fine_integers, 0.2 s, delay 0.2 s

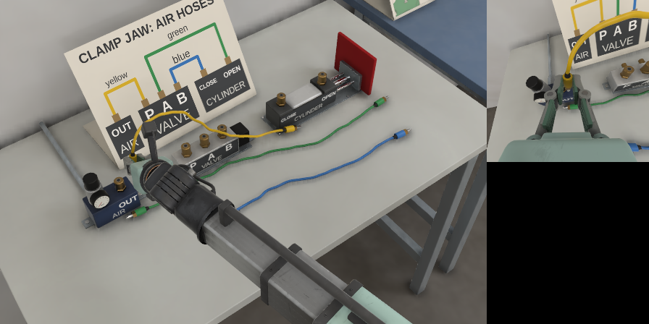R 849 -324 163, 75 -45 -49, -59 -78 -19, 15. Base. Camera 275 304 1097, 30 -58 -76, -91 -42 -3
84854,-32367,16343,23956,-9596,14940,1456,0,0,0

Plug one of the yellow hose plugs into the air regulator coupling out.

89117,-31201,14515,22770,-6919,15091,0,7,16,0
